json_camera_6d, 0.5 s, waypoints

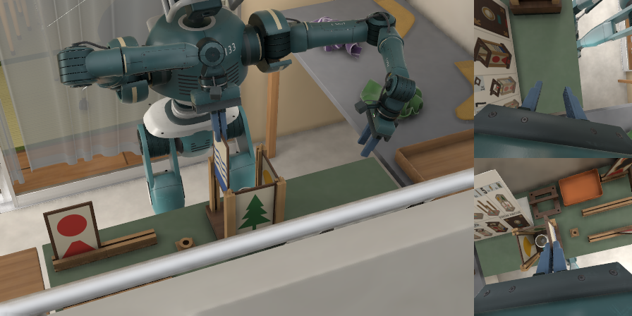R -40 -54 1603, 11 92 37, -95 21 -24, 4. L 355 -32 1835, -34 71 62, -2 -66 75, 42. Base. Camera 1378, 0 -75 -66
{"right": {"position": [-0.040, -0.054, 1.603], "rotation": [0.303, 0.322, -0.897, -0.946, 0.212, -0.244], "gripper": 0.004}, "left": {"position": [0.355, -0.032, 1.835], "rotation": [-0.941, -0.241, -0.239, -0.020, -0.664, 0.748], "gripper": 0.042}, "base": [0.000, 0.000, 0.000]}

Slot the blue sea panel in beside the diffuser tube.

{"right": {"position": [-0.041, 0.022, 1.668], "rotation": [0.302, 0.322, -0.897, -0.947, 0.211, -0.243], "gripper": 0.000}, "left": {"position": [0.355, -0.032, 1.835], "rotation": [-0.941, -0.241, -0.239, -0.020, -0.664, 0.748], "gripper": 0.042}, "base": [0.000, 0.000, 0.000]}
